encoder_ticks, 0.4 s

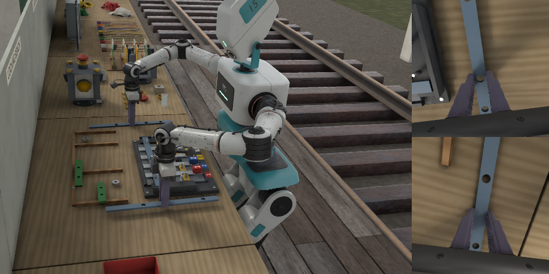R joints 100 66 -109 98 -87 79 -151, 455 -383 14, 0 1 -100, 2 -100 -1, 24. L joints 102 61 -108 107 94 -82 -136, 441 313 35, 0 0 -100, 0 100 0, 24. Torso joints 283. Base. Camera 729 1620 953, -27 -85 -44, -96 27 7
3189,2804,803,3164,1057,2948,332,24,3214,2746,819,3260,3112,1118,504,24,283,0,0,2048

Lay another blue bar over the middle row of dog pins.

3192,2805,804,3164,1058,2952,332,0,3310,2662,847,3313,3204,1059,909,0,281,0,0,2048
